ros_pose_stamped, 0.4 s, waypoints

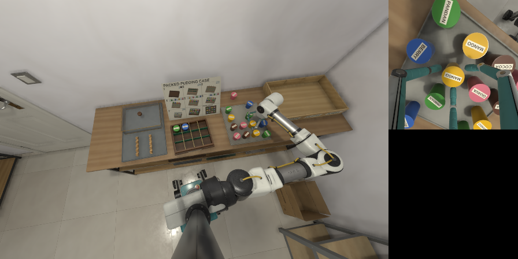R 377 -593 56, 0 0 -100, 10 99 0, 59, tips 0 -36 199, 31 18 199, -31 18 199. Base. Camera 97 -31 981, 38 -12 -92, -32 -95 -1
pose: {position: {x: 0.3767, y: -0.5934, z: 0.0563}, orientation: {x: -0.052, y: -0.999, z: 0.000, w: 0.000}}
gripper: {position: 0.0589}
thumb: {thumb_x: 0.0000, thumb_y: -0.0361, thumb_z: 0.1993}
index: {index_x: 0.0310, index_y: 0.0180, index_z: 0.1995}
middle: {middle_x: -0.0308, middle_y: 0.0177, middle_z: 0.1993}
base: {forward: 0.0000, left: 0.0000, turn_left: 0.000}

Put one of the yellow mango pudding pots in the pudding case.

pose: {position: {x: 0.3768, y: -0.5932, z: 0.0567}, orientation: {x: -0.052, y: -0.999, z: 0.000, w: 0.000}}
gripper: {position: 0.0450}
thumb: {thumb_x: 0.0000, thumb_y: -0.0287, thumb_z: 0.1994}
index: {index_x: 0.0245, index_y: 0.0143, index_z: 0.1990}
middle: {middle_x: -0.0243, middle_y: 0.0144, middle_z: 0.1988}
base: {forward: 0.0000, left: -0.0001, turn_left: 0.000}
